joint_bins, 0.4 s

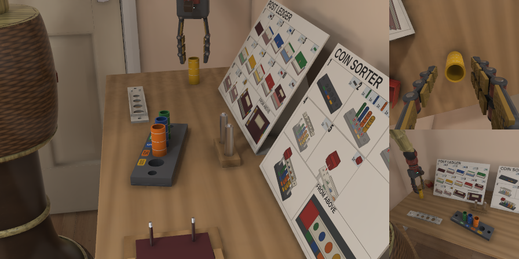R joints 3 32 34 84 0 30 -62, 613 -33 848, -1 0 -100, -85 53 1, 55. Torso joints 292. Base. Camera -9 -1383 1302, 38 82 -43, 90 -43 -3

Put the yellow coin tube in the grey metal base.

128 135 131 124 128 121 128 80 128 128 128 128
